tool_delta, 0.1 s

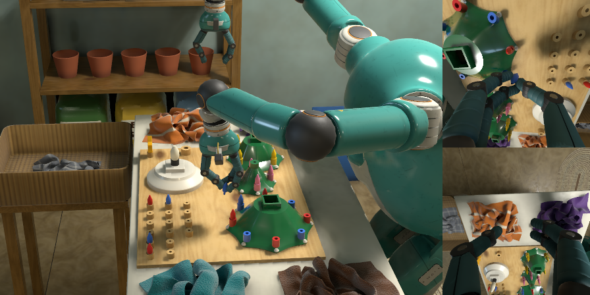R -13 749 1993, 0 100 0, 100 0 10, 47, tips 0 -32 145, 12 32 147, -12 31 147. L 14 841 1413, 11 99 9, -99 10 6, 0, tips 0 7 144, 12 -13 148, -12 0 143. Base. Camera 1714, 0 47 88, 100 -1 0

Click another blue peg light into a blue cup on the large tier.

R500500501500500500501t500500500i500500500m500500500 L488460506505504516500t500484492i500522490m500507496 B500500500
